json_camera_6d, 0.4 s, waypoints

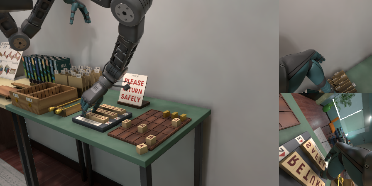R -215 83 1054, -34 75 57, -63 27 -73, 21, tips 14 22 124, 15 71 125, 7 44 68, -10 41 63. L -319 -385 1326, 6 95 31, -63 27 -73, 96, tips 15 12 123, 21 -106 124, 4 -106 125, -13 -107 122. Camera 1235, -6 -95 -31
{"right": {"position": [-0.215, 0.083, 1.054], "rotation": [0.699, 0.605, -0.381, -0.630, 0.269, -0.729], "gripper": 0.021, "thumb": [0.014, 0.022, 0.124], "index": [0.015, 0.071, 0.125], "middle": [0.007, 0.044, 0.068], "ring": [-0.010, 0.041, 0.063]}, "left": {"position": [-0.319, -0.385, 1.326], "rotation": [0.777, 0.151, -0.611, -0.627, 0.274, -0.729], "gripper": 0.096, "thumb": [0.015, 0.012, 0.123], "index": [0.021, -0.106, 0.124], "middle": [0.004, -0.106, 0.125], "ring": [-0.013, -0.107, 0.122]}}

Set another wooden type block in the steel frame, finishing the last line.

{"right": {"position": [-0.205, 0.069, 1.034], "rotation": [0.606, 0.615, -0.504, -0.752, 0.237, -0.615], "gripper": 0.020, "thumb": [0.014, 0.022, 0.124], "index": [0.015, 0.071, 0.125], "middle": [0.006, 0.044, 0.073], "ring": [-0.010, 0.041, 0.064]}, "left": {"position": [-0.318, -0.385, 1.325], "rotation": [0.777, 0.151, -0.611, -0.627, 0.274, -0.729], "gripper": 0.096, "thumb": [0.015, 0.012, 0.123], "index": [0.021, -0.106, 0.124], "middle": [0.004, -0.106, 0.125], "ring": [-0.013, -0.107, 0.122]}}
